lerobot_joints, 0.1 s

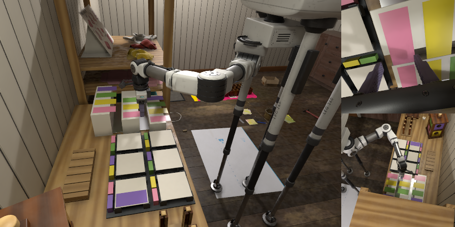R joints -48 93 95 108 -91 -83 -61, 717 -49 118, 1 -1 -100, 2 -100 1, 62. Torso joints 659. Base. Camera 753 798 659, -18 -82 -55, -98 19 4
{"j1.pos": -48.3, "j2.pos": 93.4, "j3.pos": 95.2, "j4.pos": 108.5, "j5.pos": -91.4, "j6.pos": -83.4, "j7.pos": -60.9, "grip.pos": 56, "t1.pos": 659.1, "forward.pos": 0.0, "left.pos": 0.0, "turn_left.pos": 0.0}

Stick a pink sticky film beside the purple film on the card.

{"j1.pos": -47.3, "j2.pos": 93.0, "j3.pos": 95.2, "j4.pos": 108.6, "j5.pos": -91.1, "j6.pos": -83.4, "j7.pos": -62.1, "grip.pos": 56, "t1.pos": 659.2, "forward.pos": 0.1, "left.pos": 0.2, "turn_left.pos": 0.0}
